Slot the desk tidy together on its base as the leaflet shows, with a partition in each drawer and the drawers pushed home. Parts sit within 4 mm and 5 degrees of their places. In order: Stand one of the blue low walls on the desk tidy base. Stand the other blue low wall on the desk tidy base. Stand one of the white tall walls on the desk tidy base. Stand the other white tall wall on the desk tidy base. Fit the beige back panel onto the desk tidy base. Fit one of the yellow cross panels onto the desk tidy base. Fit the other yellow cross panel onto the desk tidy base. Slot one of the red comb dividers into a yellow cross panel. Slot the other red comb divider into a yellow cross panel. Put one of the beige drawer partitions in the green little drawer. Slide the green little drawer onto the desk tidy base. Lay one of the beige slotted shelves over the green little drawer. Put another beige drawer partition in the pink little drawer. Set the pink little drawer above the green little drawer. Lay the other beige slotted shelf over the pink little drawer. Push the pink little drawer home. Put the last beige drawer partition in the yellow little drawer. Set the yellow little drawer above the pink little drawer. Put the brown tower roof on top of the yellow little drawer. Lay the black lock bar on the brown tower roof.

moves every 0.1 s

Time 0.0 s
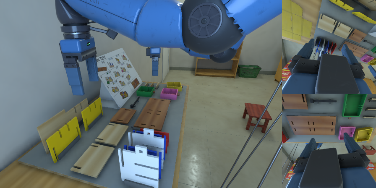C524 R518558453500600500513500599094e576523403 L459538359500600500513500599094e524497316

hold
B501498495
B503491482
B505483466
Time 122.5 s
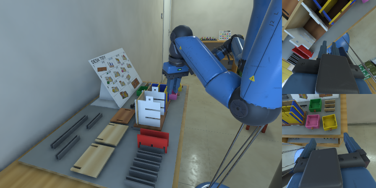C524 R596565498424564512515499599094e617542416 L531568405493598516593501536018e561542328

L487517452498470498500
L483520454498470498500
L480523456498470497500
L478525459498471497500
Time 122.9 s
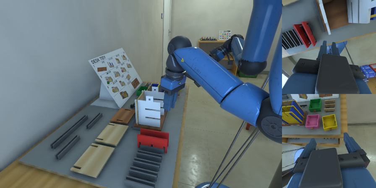C524 R596565498424564512515499599094e617542416 L523577385491599509567499574018e568542314

L478525462498472498500
L481522469498476498500
L486517479498483499500
L491511488499490500500
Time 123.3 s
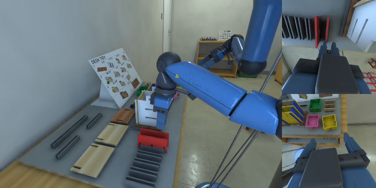C524 R596565498424564512515499599094e617542416 L515585373492600504539499592018e572541311

L496506494500495500500
hold
L500501500
hold
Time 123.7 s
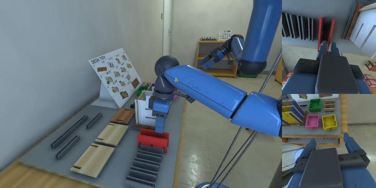C524 R596565498424564512515499599094e617542416 L513588370492600503533499594018e572541311

hold
hold
L500508500
L500516500
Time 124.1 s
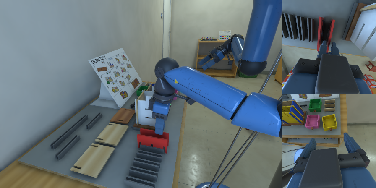C524 R596565498424564512515499599094e617542416 L513591370492600503533500594018e572541311

L500517500
L500514500
L500509500
hold
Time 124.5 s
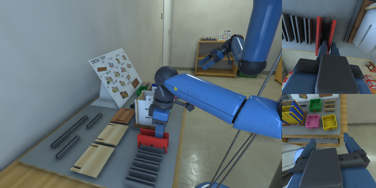C524 R596565498425564512515499599094e617542416 L513596370492600503533500594018e573541311

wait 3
L500499500500500500482
hold
L500500500
hold
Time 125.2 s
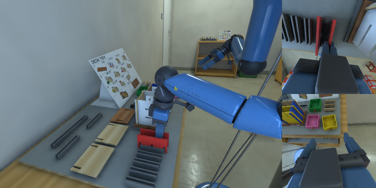C524 R596565498424564512515499599094e617542416 L513596370492600503533500594005e573541311

hold
hold
L500498500
L500488500
L502477500
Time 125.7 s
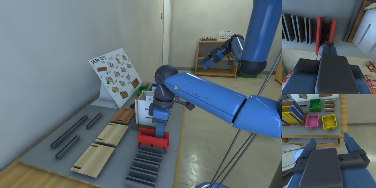C524 R596565498424564512515499599094e617542416 L513595370492600503533500594005e573541311

L511473500501499500500
L522473500502498500500
L532472505504498500500
L538471511507499500500
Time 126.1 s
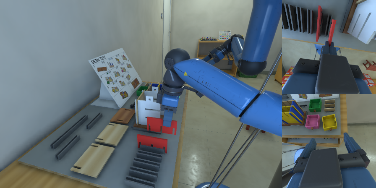C524 R596565498425564512515499599094e617542416 L522581371491599507531496595005e575540306

L539471519508499500500
L536472528508499500500
L529475537509500500500
L522477543508501499500
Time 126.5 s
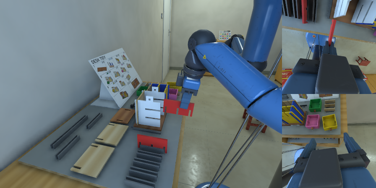C524 R596565498424564512515499599094e617542416 L536570380490598517530487594005e571540302

L515479547507501499500
L508482551506501500500
L502484552503502500500
L497486551
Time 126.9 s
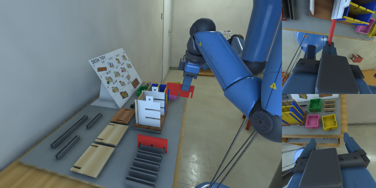C524 R596565498425564512516499599094e617542416 L543561404491596526532478592005e564542320

L491489550500501500500
L486492550498501500500
L482495548496501500500
L479497546494500500500
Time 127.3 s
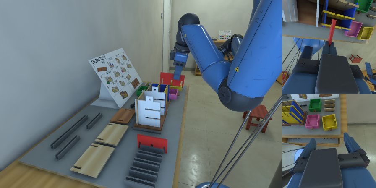C524 R596565498425564512516499599094e617542416 L538557426492597523533481593005e559538344

L476502543491500500500
L474507539489500500500
L477512530490499500500
L483516519492499500500
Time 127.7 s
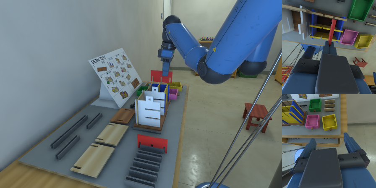C524 R596565498425564512516499599094e617542416 L528560444492599507532496595005e552528366

L491515508496500500500
L496510502499500500500
L499506499
L500503499
